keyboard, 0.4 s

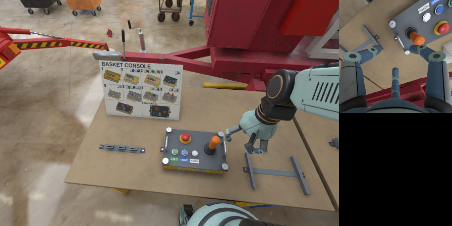R 255 466 213, 0 100 1, -42 -1 91, 70, tips 0 -43 147, 37 21 147, -37 21 147. Base. Camera 701, 0 82 57, 100 0 0

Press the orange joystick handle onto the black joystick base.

> d71 f15 s36
